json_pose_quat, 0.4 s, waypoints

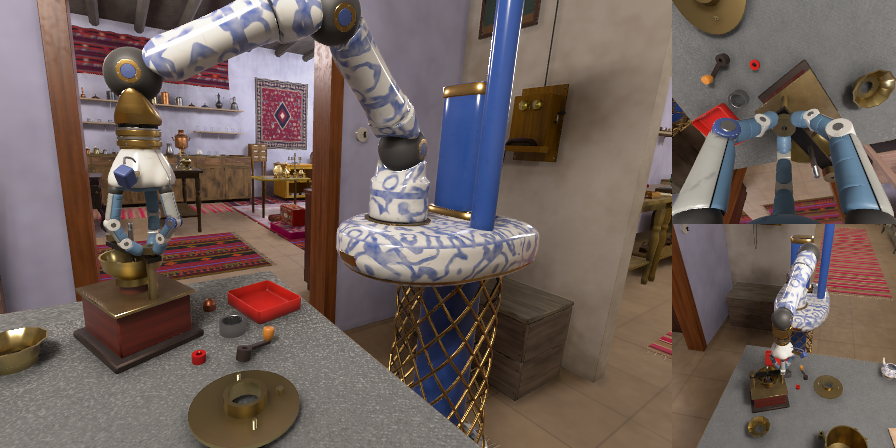R 602 30 975, -1 1 -100, 69 -72 -2, 19, tips 0 -16 146, 15 9 146, -17 10 146. Base. Camera 641 644 1140, -52 -83 -22, -85 53 4
{"arm": {"position": [0.602, 0.030, 0.975], "rotation": [0.007, -0.928, -0.372, 0.002], "gripper": 0.019, "thumb": [0.000, -0.016, 0.146], "index": [0.015, 0.009, 0.146], "middle": [-0.017, 0.010, 0.146]}, "base": [0.000, 0.000, 0.000]}

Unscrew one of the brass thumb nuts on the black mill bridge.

{"arm": {"position": [0.601, 0.029, 0.976], "rotation": [0.007, -0.657, -0.754, -0.003], "gripper": 0.005, "thumb": [0.000, -0.002, 0.138], "index": [-0.004, -0.002, 0.134], "middle": [0.004, -0.001, 0.134]}}
